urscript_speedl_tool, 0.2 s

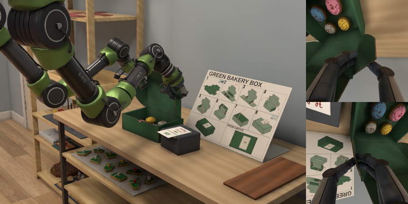R 109 433 1558, 22 81 55, -86 -10 50, 0, tips 0 -8 144, 12 4 145, -12 8 145. L -40 433 1736, 58 81 12, -34 10 94, 10, tips 0 17 147, 12 -7 146, -12 -12 146. Base. Camera 614, 0 28 96, 100 -1 0

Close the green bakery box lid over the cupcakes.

speedl(in_tool([0.000, 0.060, 0.014, 0.22, -0.15, 0.72]), a=5) # right
rq_move(255) # right
set_thumb([0.000, 0.000, 0.000]) # right
set_index([0.000, -0.011, -0.008]) # right
set_middle([0.000, 0.010, 0.011]) # right
speedl(in_tool([-0.001, -0.060, 0.015, -0.22, -0.16, -0.72]), a=5) # left
rq_move(255) # left
set_thumb([0.000, -0.084, -0.048]) # left
set_index([0.000, 0.063, -0.032]) # left
set_middle([0.000, 0.065, -0.031]) # left
set_base([0.000, 0.000, 0.00])
